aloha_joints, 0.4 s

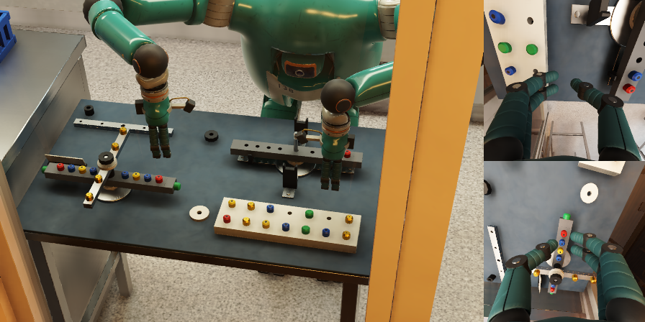R joints 128 78 -83 94 107 -94 32, 547 -265 153, 0 0 -100, 98 22 0, 19, tips 0 -19 146, 12 17 147, -12 17 147. L joints 131 61 -92 100 -74 81 -117, 524 119 87, 0 -1 -100, -100 2 0, 18, tips 0 18 145, 12 -17 147, -12 -17 146. Torso joints 341. Base. Camera 1830 212 1303, -73 -17 -66, -19 98 -4
[2.289, 1.063, -1.605, 1.738, -1.284, 1.407, -2.037, 0.14, 0.000, 0.018, 0.145, 0.012, -0.017, 0.147, -0.012, -0.017, 0.146, 2.239, 1.355, -1.454, 1.633, 1.863, -1.637, 0.551, 0.15, 0.000, -0.019, 0.146, 0.012, 0.017, 0.147, -0.012, 0.017, 0.147, 0.341, 0.000, 0.000, 0.000]

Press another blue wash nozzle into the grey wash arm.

[2.231, 0.889, -1.587, 1.301, -1.294, 1.468, -2.305, 0.14, 0.000, 0.018, 0.145, 0.012, -0.017, 0.147, -0.012, -0.016, 0.146, 2.238, 1.356, -1.454, 1.633, 1.863, -1.636, 0.551, 0.15, 0.000, -0.019, 0.146, 0.012, 0.018, 0.147, -0.012, 0.017, 0.147, 0.341, 0.000, 0.000, 0.000]
